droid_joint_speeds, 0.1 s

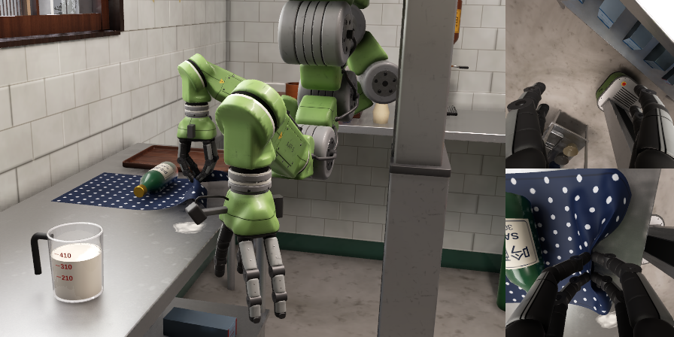R joints -13 -40 89 65 116 152 -50, 407 -120 60, 0 0 -100, -100 1 0, 0, tips 18 -5 147, 18 10 147, -18 9 149, -18 -6 149. L joints 83 -42 92 69 105 165 147, 121 520 84, 0 0 -100, 57 -82 0, 126, tips 18 74 147, 18 -74 147, -18 -74 147, -18 74 147. Torso joints 664. Base. Camera -72 1331 484, 22 -94 -26, -97 -23 2

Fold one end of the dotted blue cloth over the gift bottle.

[0.05, 0.36, 0.18, -0.49, -0.11, 0.13, -0.16, 1.00, 0.000, 0.000, 0.000, 0.000, 0.000, 0.000, 0.000, 0.000, 0.000, 0.000, 0.000, 0.000, 0.00, 0.00, 0.00, 0.00, 0.00, 0.00, 0.00, 0.00, 0.000, 0.000, 0.000, 0.000, 0.000, 0.000, 0.000, 0.000, 0.000, 0.000, 0.000, 0.000, 0.000, 0.000, 0.000, 0.00]
